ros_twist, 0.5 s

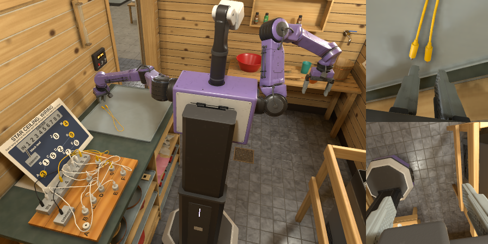R 348 -472 361, 0 0 -100, 0 -100 0, 94. L 379 793 83, 21 29 -93, -81 59 0, 24. Base. Camera -877 -84 1023, 76 19 -62, 24 -97 1

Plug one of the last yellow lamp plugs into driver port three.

right_twist: {linear: {x: 0.000, y: 0.000, z: 0.000}, angular: {x: 0.00, y: 0.00, z: 0.00}}
right_gripper: {position: 0.094}
left_twist: {linear: {x: 0.002, y: 0.006, z: -0.063}, angular: {x: 0.47, y: -0.31, z: 0.13}}
left_gripper: {position: 0.018}
cmd_vel: {linear: {x: 0.000, y: 0.000}, angular: {z: 0.000}}
